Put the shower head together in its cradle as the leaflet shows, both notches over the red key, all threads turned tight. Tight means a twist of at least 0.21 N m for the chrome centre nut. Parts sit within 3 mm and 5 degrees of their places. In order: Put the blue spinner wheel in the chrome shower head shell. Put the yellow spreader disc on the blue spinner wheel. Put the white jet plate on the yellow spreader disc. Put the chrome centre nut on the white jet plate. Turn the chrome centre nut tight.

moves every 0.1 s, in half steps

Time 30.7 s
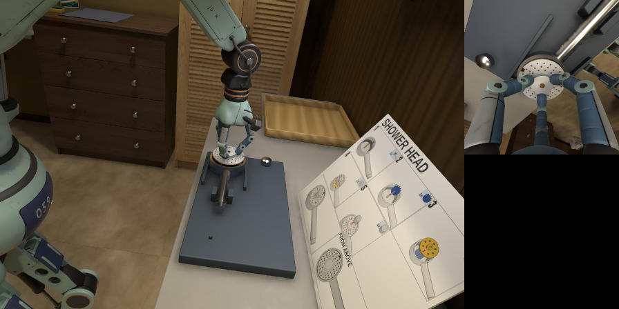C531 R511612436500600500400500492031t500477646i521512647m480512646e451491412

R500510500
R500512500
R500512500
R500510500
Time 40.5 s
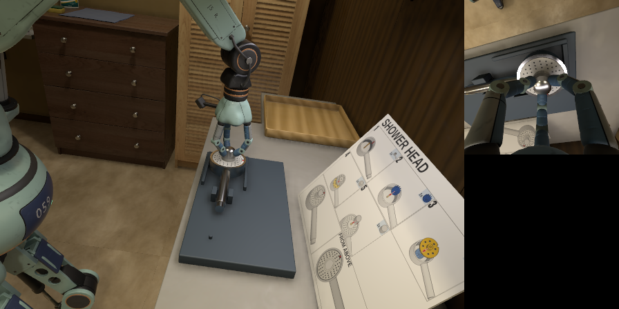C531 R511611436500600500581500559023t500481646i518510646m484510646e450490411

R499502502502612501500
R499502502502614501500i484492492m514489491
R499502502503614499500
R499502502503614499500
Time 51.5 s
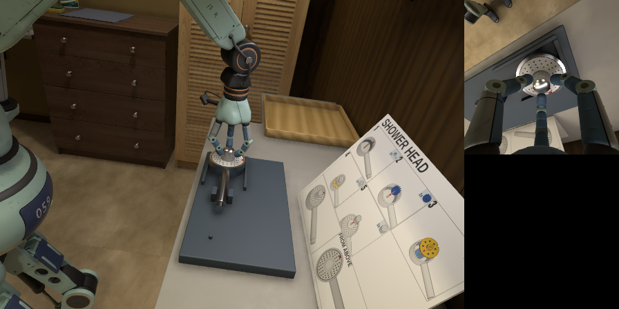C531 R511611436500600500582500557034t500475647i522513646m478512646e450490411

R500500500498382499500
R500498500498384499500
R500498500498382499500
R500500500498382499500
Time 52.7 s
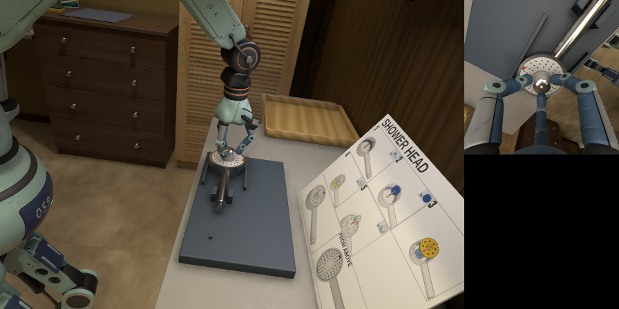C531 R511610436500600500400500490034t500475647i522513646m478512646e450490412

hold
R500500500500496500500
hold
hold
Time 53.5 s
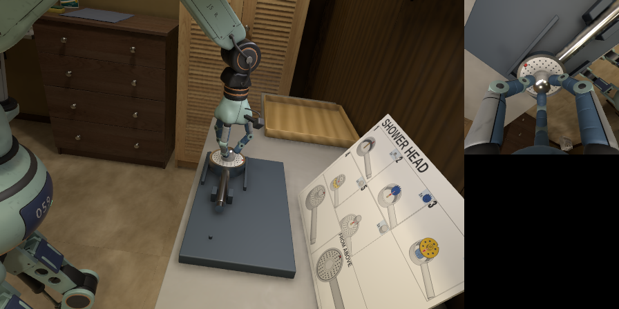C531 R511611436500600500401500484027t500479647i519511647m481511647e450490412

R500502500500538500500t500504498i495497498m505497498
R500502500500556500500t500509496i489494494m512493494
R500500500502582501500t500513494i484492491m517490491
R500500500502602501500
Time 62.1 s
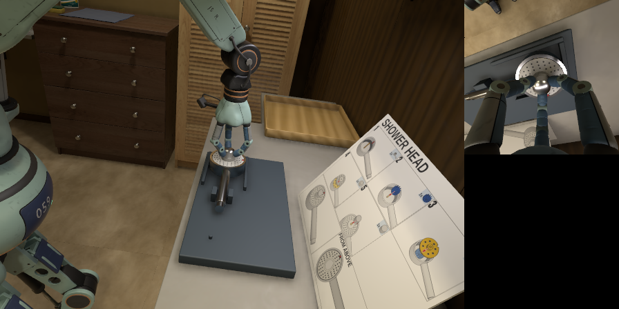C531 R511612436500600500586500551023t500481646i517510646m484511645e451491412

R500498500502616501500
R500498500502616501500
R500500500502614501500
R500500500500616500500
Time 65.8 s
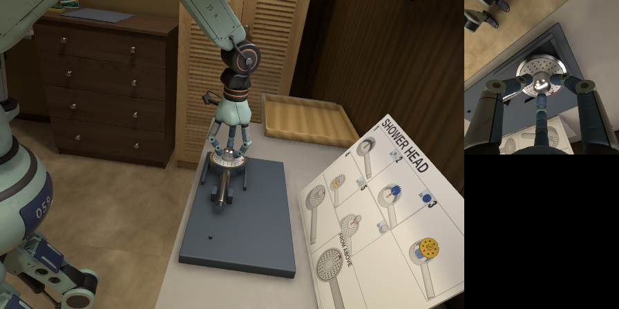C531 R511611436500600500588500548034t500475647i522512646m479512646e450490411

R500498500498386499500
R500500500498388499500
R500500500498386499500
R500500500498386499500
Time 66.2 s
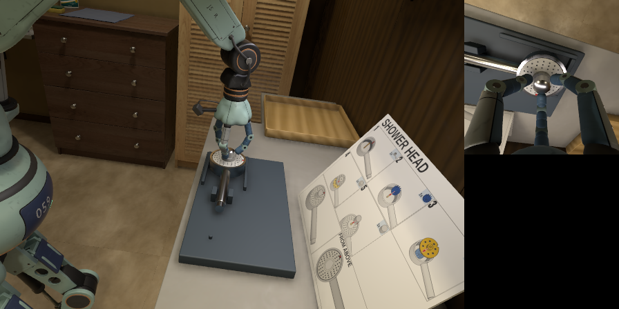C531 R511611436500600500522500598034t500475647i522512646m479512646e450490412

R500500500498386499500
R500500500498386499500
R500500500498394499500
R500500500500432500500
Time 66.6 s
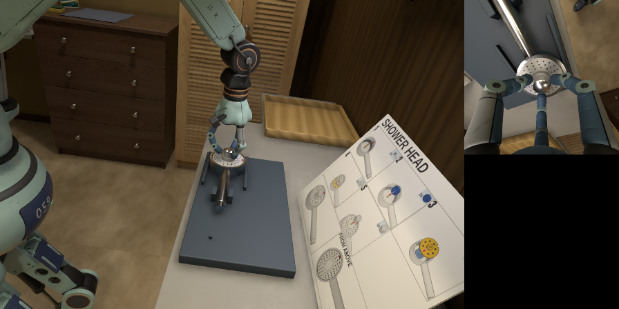C531 R511611436500600500443500582034t500475647i522512646m479512646e450490412

hold
hold
hold
Rt500505500i496498500m504498500
hold
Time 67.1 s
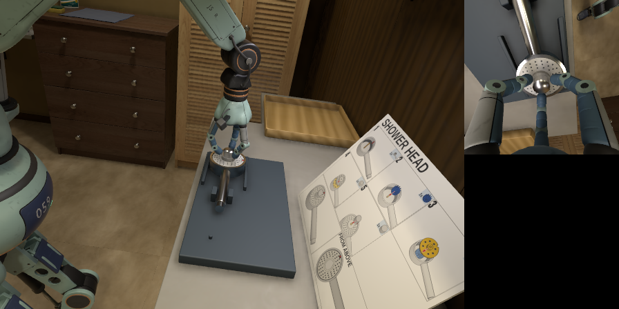C531 R511611436500600500434500575032t500476647i521512646m479512646e450490411

R500502500500510500500t500505500i496498500
R500502500500522500500t500501500i496498500m499500500
R500502500500538500500t500504498i496497498m505497498
R500502500500556500500t500511495i487492493m514491493
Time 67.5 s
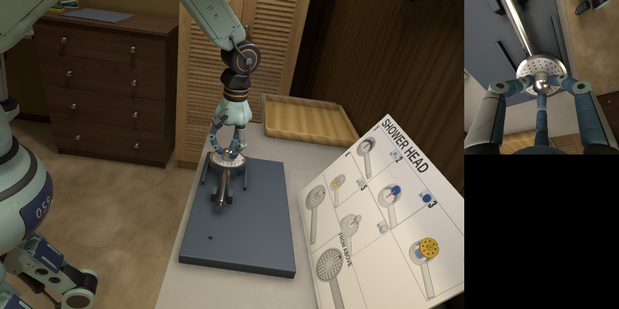C531 R511611436500600500447500585027t500479647i518510647m481512647e450490412

R500500500500582500500t500514493i483491490m518489490
R500500500502602501500i483493491m516489491
R500500500502612501500t500514494i483493491m516488491
R500500500502614501500t500516493i481492490m518487489
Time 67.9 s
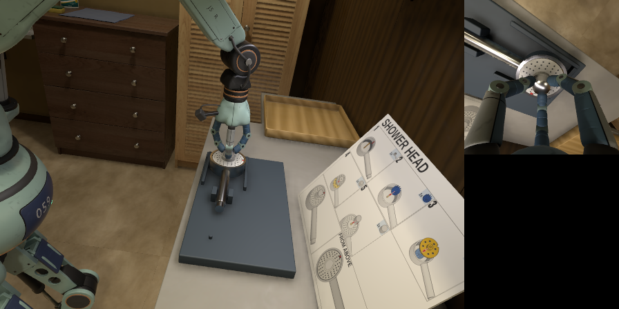C531 R511612436500600500517500599023t500481646i517509645m483511646e451490412

R500500500502614501500t500517492i479490488m521485487
R500500500502616501500t500518491i478489487m522485486
R500500500502616501500
R500500500502614501500
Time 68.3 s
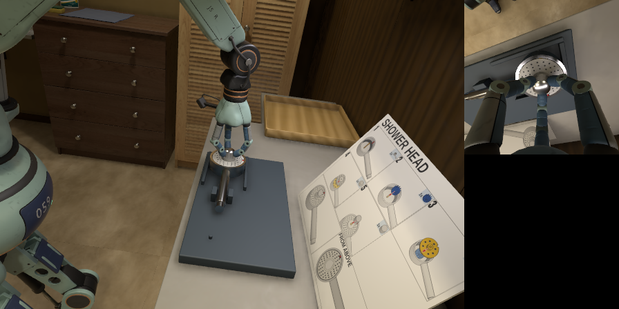C531 R511612436500600500585500552023t500481646i517509645m483511646e451490412

R500500500502616501500
R500500500502612501500
R500500500502586501500i477490487m521484487
R498500499502560501500
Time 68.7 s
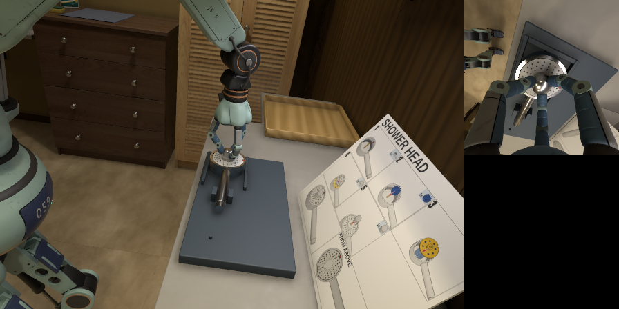C531 R511612436500600500597500477023t500481646i517509645m483511645e451491412

R498500499502550501500t500515493i480492489m518485489
R500500500500546500500t500512495i484494492m514488492
R500500500500546500500
R500500500503546499500m514488492
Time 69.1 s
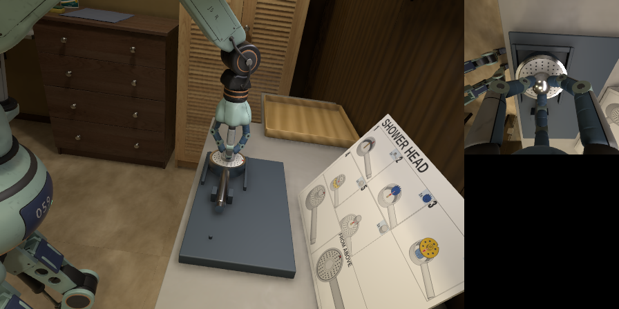C531 R511612436500600499583500444023t500481646i517509645m483511646e451491412

R500500500503546499500
R500500500500546500500
R500502500500546500500
R500500500500544500500t500515493i481493490m516486490
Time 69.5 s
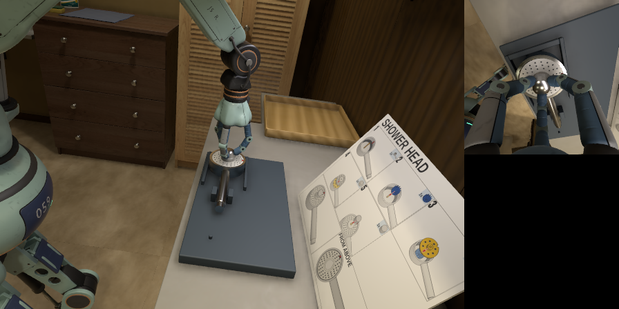C531 R511612436500600500559500419023t500481646i517509645m483511646e451491412

R500500500502544501500t500516492i479492489m519485489
R500502500502544501500t500518491i477491487m521484487
R500500500501544498500m520483487
R500500500501544498500i476492487
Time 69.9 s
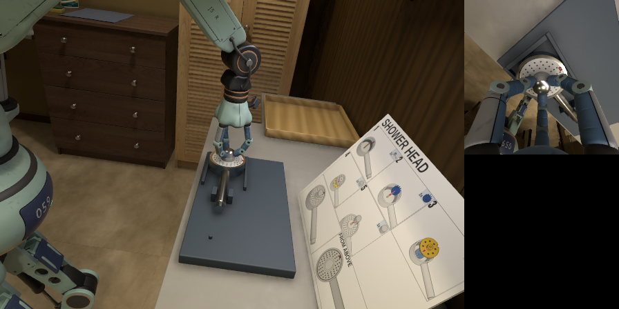C531 R511612436500600500529500404023t500481646i517508645m484511645e451491412

R500500500500546500500
R500500500500542500500
R500500500500532500500
R500500500501522498500i474494486m517481487
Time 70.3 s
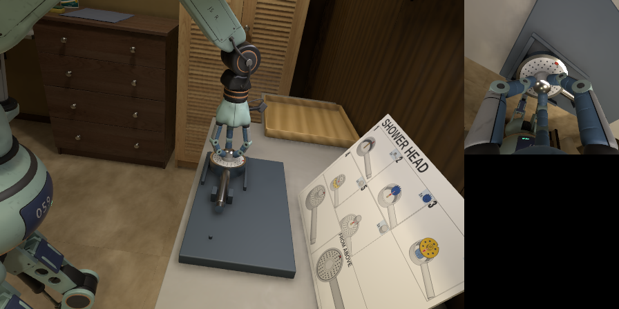C531 R511612436500600500500500400023t500481646i519507646m485511645e451491412

R500500500501516498500
R500500500500516500500
R500500500500516500500i472495486m518484488
R500500500500500500500
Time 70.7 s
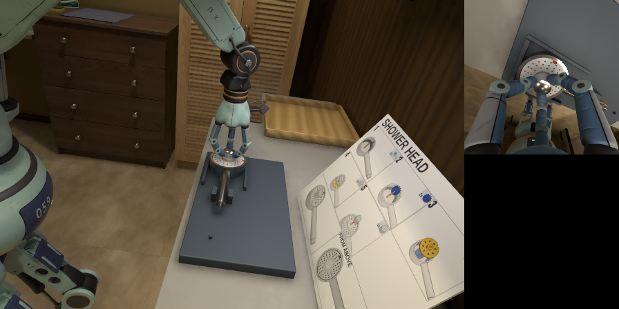C531 R511612436500600500489500401022t500482645i519508646m484509645e451491412

hold
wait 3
Rt500515492i474493486m519486488
Rt500507497i487496495m509493496
R500498500t500499500i500500501m500500501
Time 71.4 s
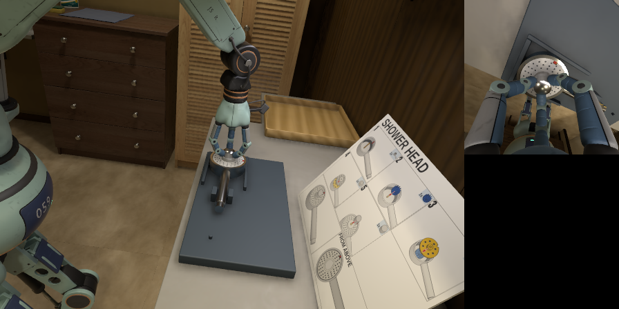C531 R511612436500600500492500400023t500482645i519509646m483509646e451491412

R500496500t500498500i502501500m498501500
R500492500t500496500i503503500m496502500
R500476500t500488500i509507499m490506499
R498454499501500498500t500477500i519513499m480512500
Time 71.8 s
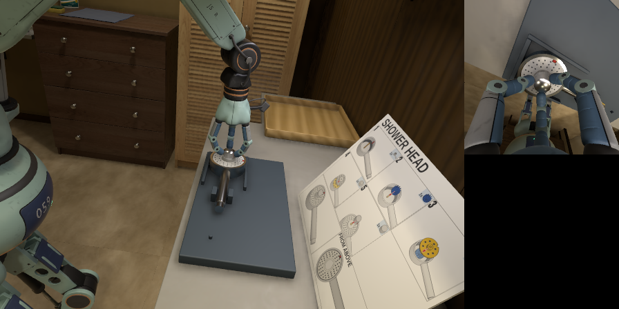C531 R511610436500600500492500400034t500476646i523512647m478512646e450489411

R490432496506500487500t500481501i515510500m484510501
R481418493510500473500i509506500
R471418489511500467500
R466426486513500468500m499501500
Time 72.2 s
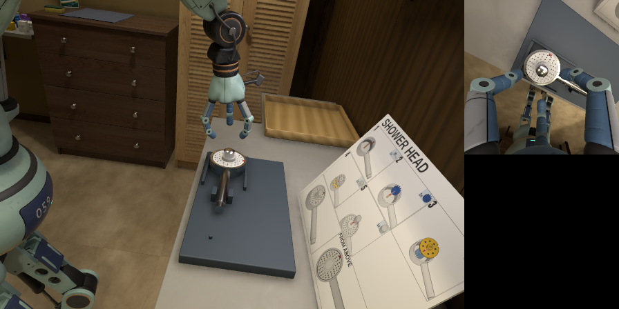C531 R508594435517598506493507401069t500457647i537521646m463521647e435476405

R462430486514500466500
R460436485512500470500
R467448489509500477500
R477462491506500487500
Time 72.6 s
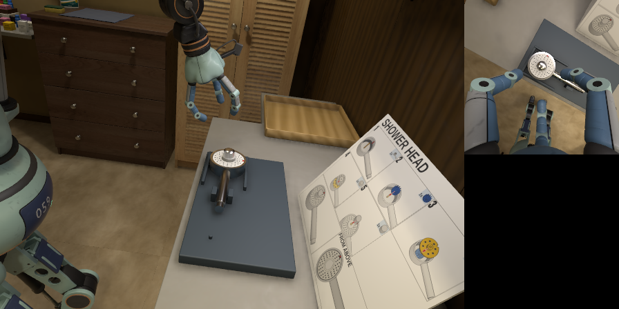C531 R501579432539591515496518402070t500457647i537521646m463522647e415466397

R489482495501500494500
hold
hold
hold
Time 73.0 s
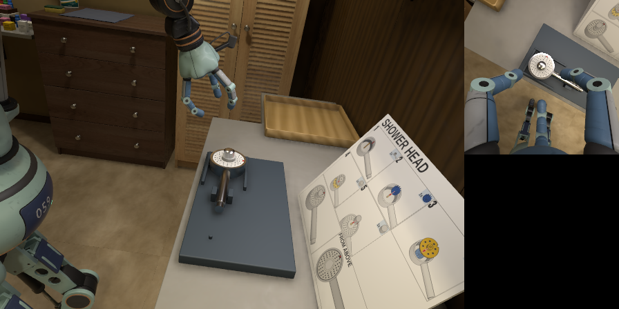C531 R499577432541590515496519402070t500457647i537521646m463522647e411465396

hold
hold
hold
hold
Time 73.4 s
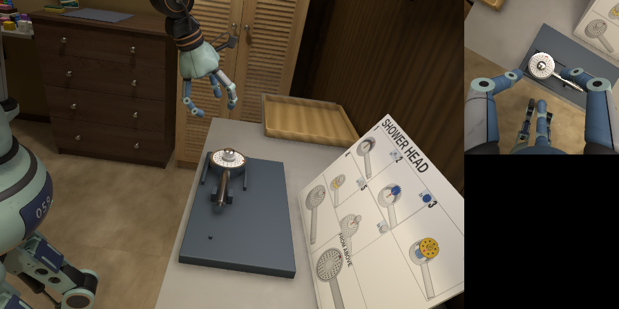C531 R499577432541590515496519402070t500457647i537521646m463522647e412465396

hold
hold
hold
hold
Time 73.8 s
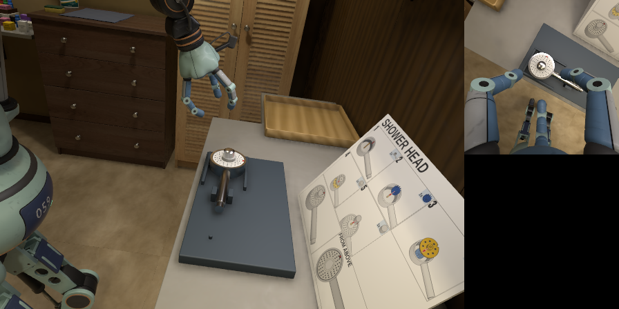C531 R499577432541590515496519402070t500457647i537521646m463522647e412465396

done
